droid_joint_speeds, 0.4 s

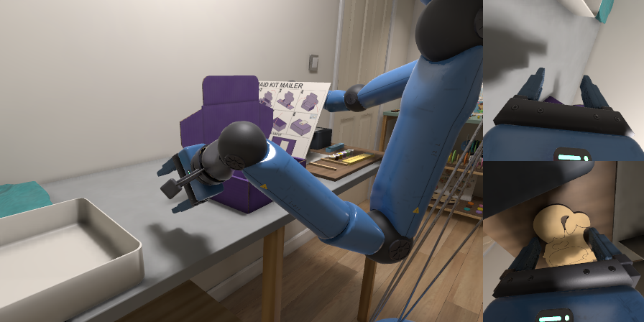R joints 10 59 41 0 -92 3, 751 -333 26, 14 -3 -99, 22 98 0, 94. L joints 52 6 125 41 -88 -126, 476 481 84, 84 0 -54, 54 0 84, 70. Torso joints 539. Base. Camera -6 813 311, 64 -72 -28, -75 -67 0

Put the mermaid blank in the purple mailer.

[0.00, 0.01, -0.02, 0.00, 0.01, 0.00, 0.26, 0.00, 0.00, 0.00, 0.00, 0.00, 0.00, 0.25, 0.000, 0.000, 0.000, 0.000]
